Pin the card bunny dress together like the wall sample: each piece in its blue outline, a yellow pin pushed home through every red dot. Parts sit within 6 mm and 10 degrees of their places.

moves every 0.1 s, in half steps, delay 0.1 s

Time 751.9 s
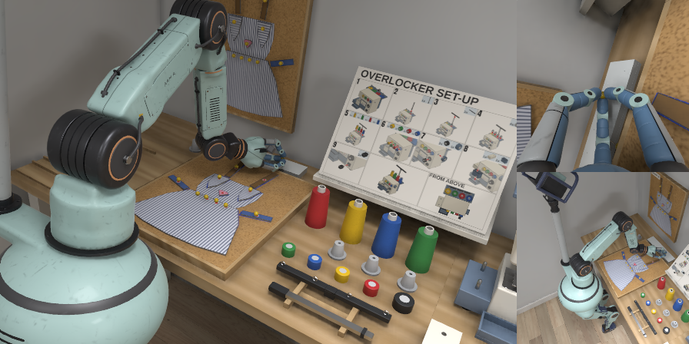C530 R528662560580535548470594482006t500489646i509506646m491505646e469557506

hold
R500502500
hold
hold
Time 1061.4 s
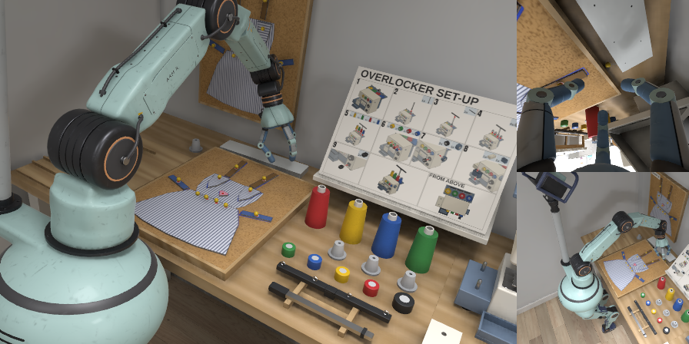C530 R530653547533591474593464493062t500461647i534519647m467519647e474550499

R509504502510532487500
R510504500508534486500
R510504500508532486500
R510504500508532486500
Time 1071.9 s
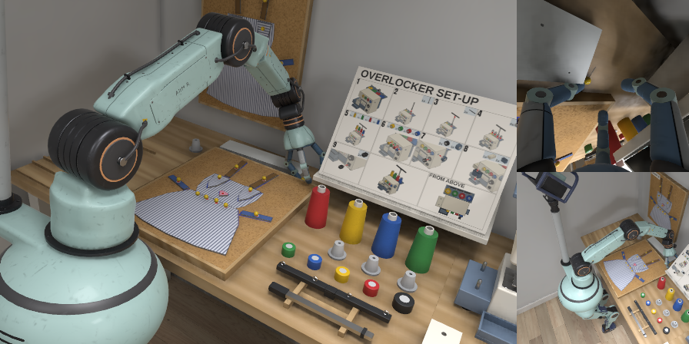C530 R549666543538588472571453448062t500461646i534519647m467520646e484563500

hold
R503500500
hold
hold
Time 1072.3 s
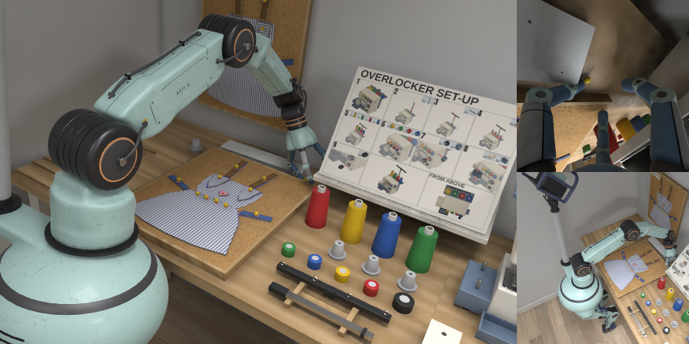C530 R551666542538588472571453448062t500461646i534519647m467520646e485563500

R502500501498498499500
R504500501498490499500
R504500501500484497500
R506500502498482496500
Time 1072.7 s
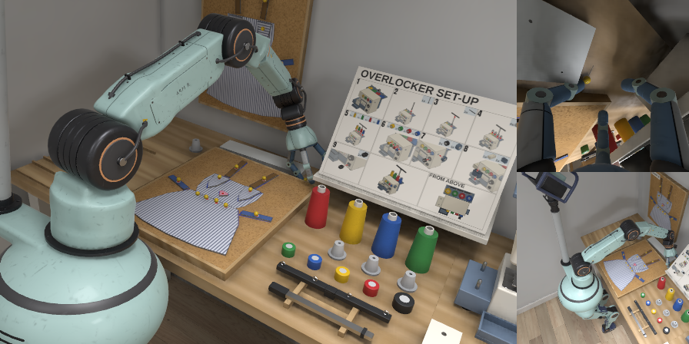C530 R551665543540588474573452452062t500461646i534519647m467520646e484562500

R506498502496480495500
R506500502496480495500
R506500502498482496500
R509500502500486497500
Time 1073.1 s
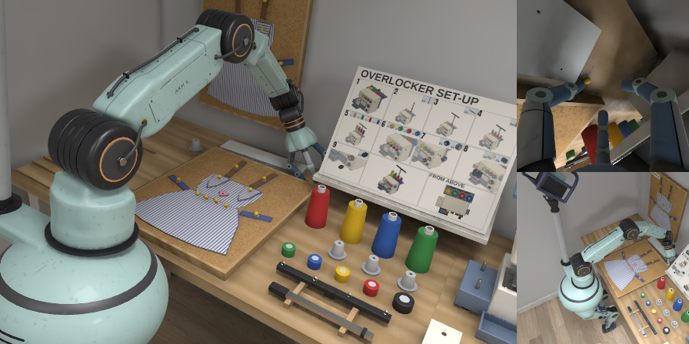C530 R553665543546586478578449464061t500461646i534519647m467520646e483560499

R509498502500490497500
R509498502498492496500
R508500503498492496500
R506500502500492497500
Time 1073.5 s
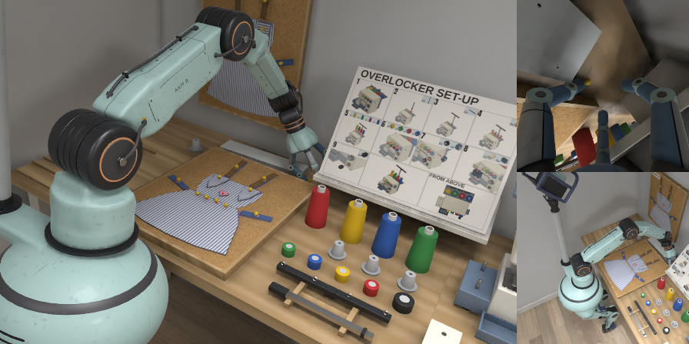C530 R555665544550584481579446470062t500461646i534519647m467520646e483559499

R506500502500494497500
hold
R500502500500498500500
R500500500
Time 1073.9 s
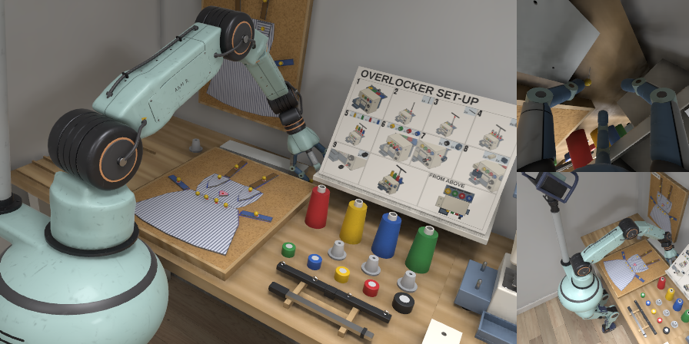C530 R556665544552584483579445473061t500461646i534519647m467520646e483559499

hold
hold
Rt500501500i499500500m500499500
R493494500t500505500i496498500m504498500
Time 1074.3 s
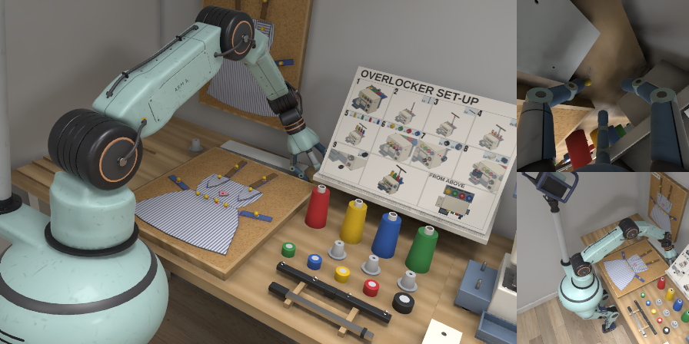C530 R556665544552584483580445474062t500461646i534519647m467520646e483559499

R484486501
R479476504t500505500i496497500m504498500
R478468506499500502500t500502500i497498500
R478470506495492506500t500505499i493496498m507496498
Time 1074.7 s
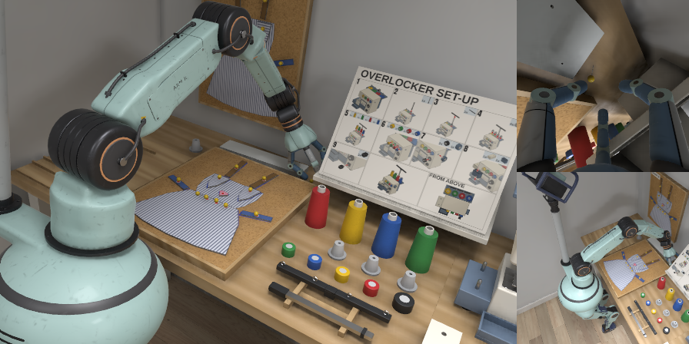C530 R552661544552584483580445474052t500466646i530517647m470517646e481555498

R481476505490484510500t500510500i491495500m508495500
R484486505487478513500t500511500i490494500m509494500
R485494503488474516500t500510501i491495501m508495501
R488496503488472516500t500501500i499500500m501499500
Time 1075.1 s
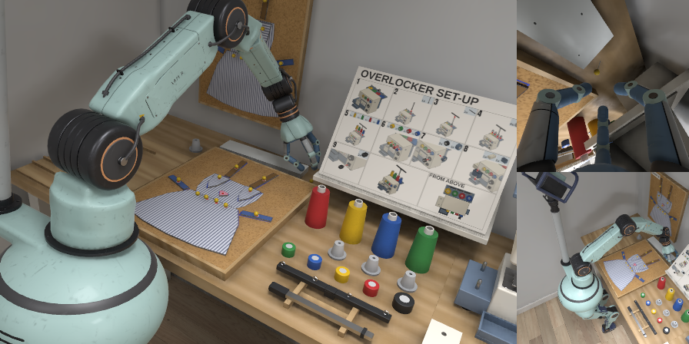C530 R548657546548586483586450489032t500476646i521512646m478512646e479552497

R489496501487472517500t500504499i495497498m505497498
R489498501487470517500t500504500i497498500m504498500
R488498503488470516500m503498501
R488496503489470517500m502499501
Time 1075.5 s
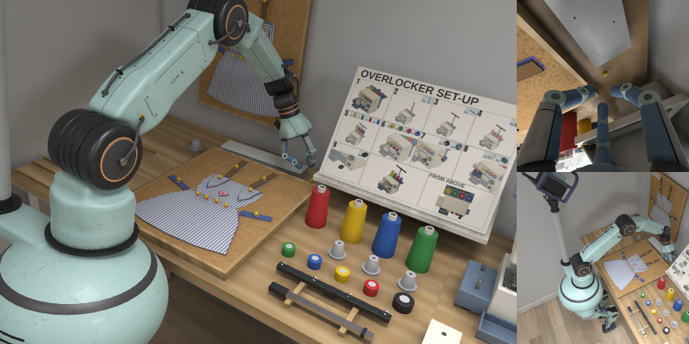C530 R545656546540590484591461513022t500481646i516509646m483510646e480551496

R488496503489470517500t500502499i497499499m502499499
R488498503491470515500t500501500i499500500m501499500
R486498502491470515500t500499500
R489496501492470517500t500499501
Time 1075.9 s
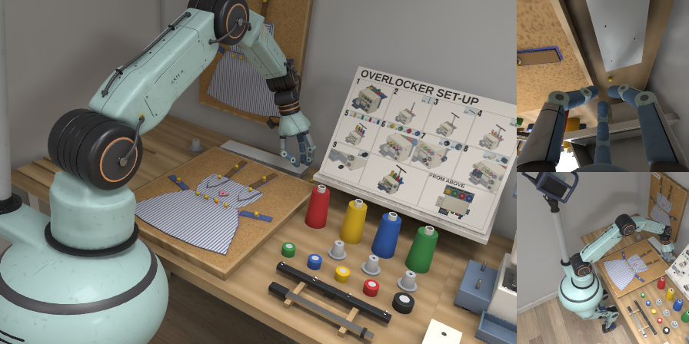C530 R542656547533593485589474537018t500483646i514509646m485509646e480550495

R489496501492470517500
R489496501493468515500
R488496503493468515500
R490498503493468515500
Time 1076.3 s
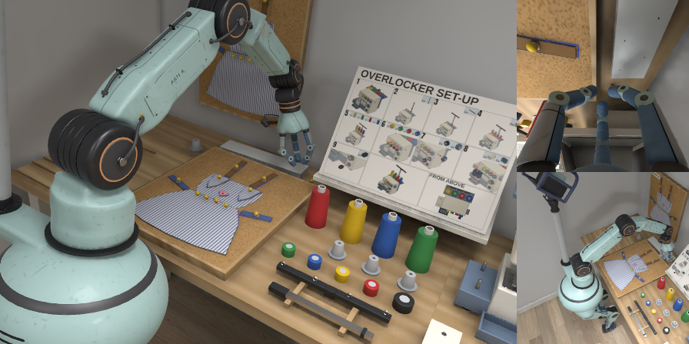C530 R539655547525596487580487558019t500482647i515509647m485509646e481550495

R494500501495468514500
R502502501496468512500
R504502501495466509500
R507504500497466508500
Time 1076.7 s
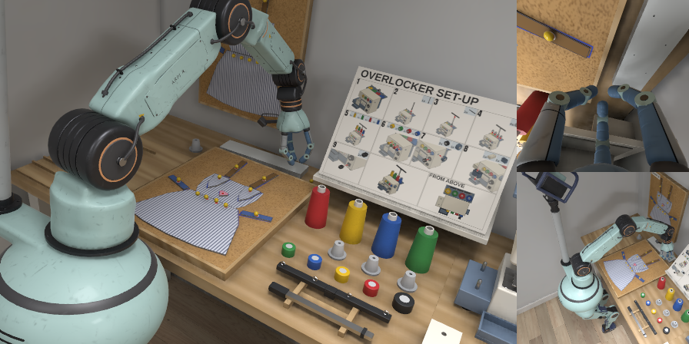C530 R538655548519597488564497576019t500482647i515509647m485509646e482550494

R507504500497466508500
R510504500497466508500
R510504500498466506500
R510504500498466506500
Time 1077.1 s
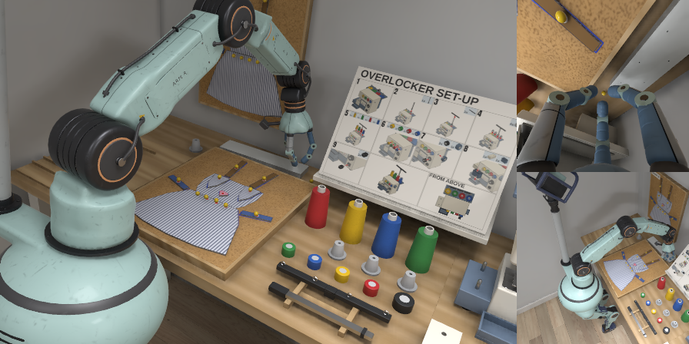C530 R540656548517598490542502591019t500482647i515509647m485509646e484551494

R507504500498466506500
R507504500498466506500
R510504500498466506500
R510504500498466506500
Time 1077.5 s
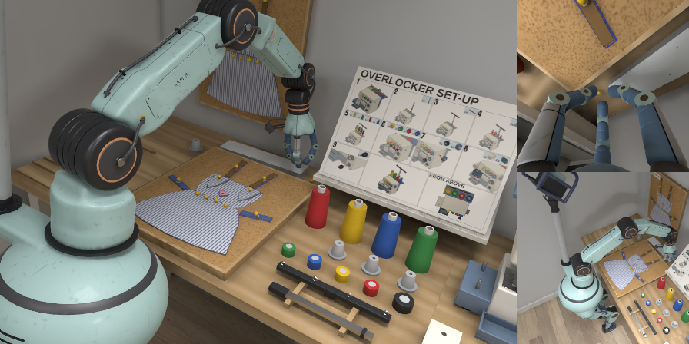C530 R542657548515599493517505598019t500482647i515509647m485509646e485553493

R510504500498466506500
R510504500498466506500
R510506500498466506500
R514514498501472506500
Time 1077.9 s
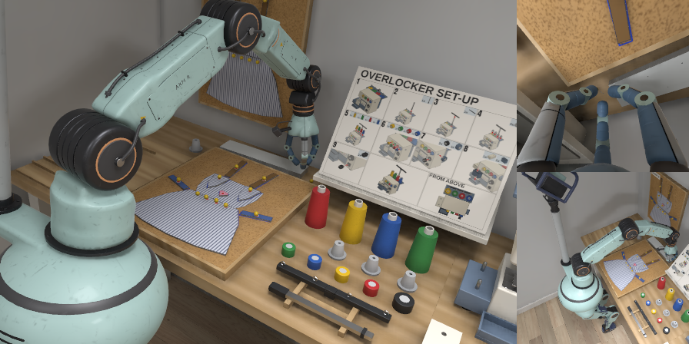C530 R544658548512599494491507599019t500482647i515509647m485509646e487555493

R518520499502478504500
R521522499502484504500
R521522499501486506500
R520522497500488503500
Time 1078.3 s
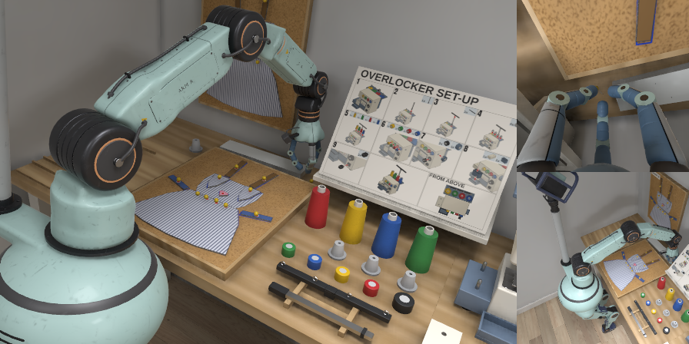C530 R548662548509600497475506597019t500482647i515509647m485509646e491560493

R516520499502490501500
R508512499
hold
R500498500500500500500
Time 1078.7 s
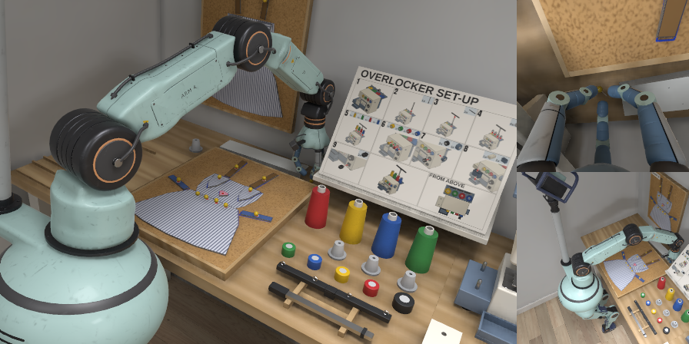C530 R551665547508600497469505595019t500482647i515509647m485509646e493562493

hold
hold
hold
R503508500
R505516496
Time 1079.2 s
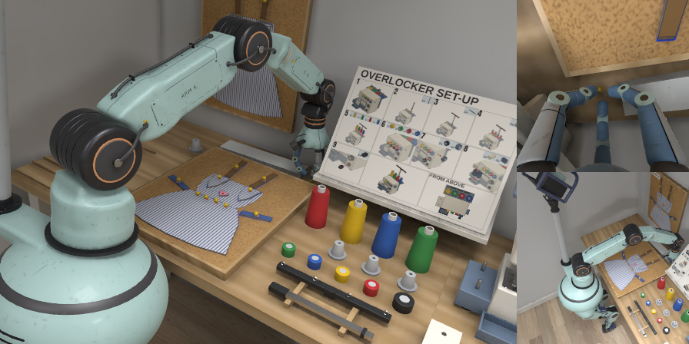C530 R551665547508600497469505595019t500482647i515509647m485509646e493563493

R506518495
R505516494
hold
hold
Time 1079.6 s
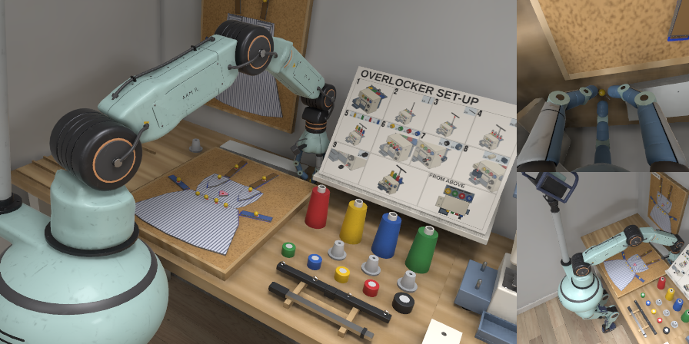C530 R552669546508600497469505595019t500482647i515509647m485509646e494564493

R500500500
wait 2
R500502500
hold
R500504500
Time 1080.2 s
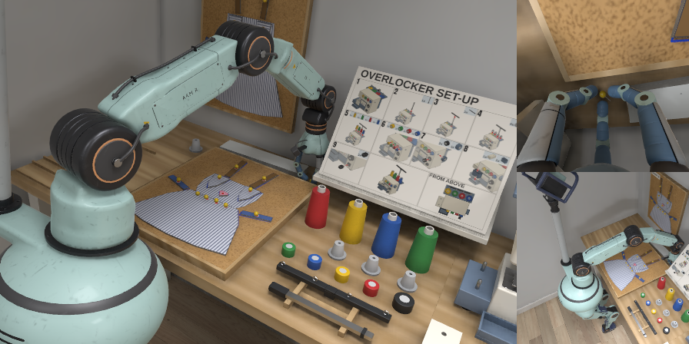C530 R552669546508600497469505595019t500482647i515509646m485509646e494565493

hold
R502504501
R502504501
R500504500i500501500
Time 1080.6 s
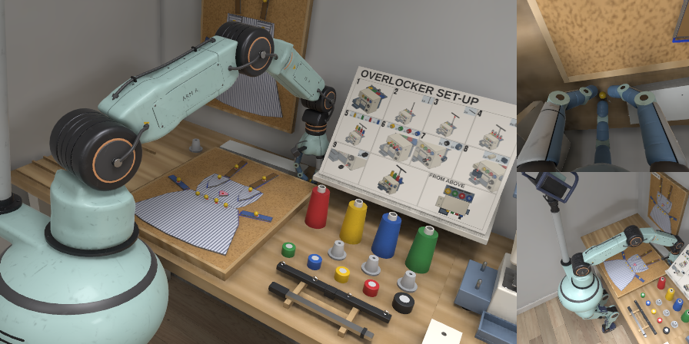C530 R552670546508600497469505595019t500482647i515508646m485509646e494565493

R500500500
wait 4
Ri501502501
hold
hold
R503502500t500501499i500501500
Rt500505498i495498498m505498498
Rt500508497i491495496m509495496
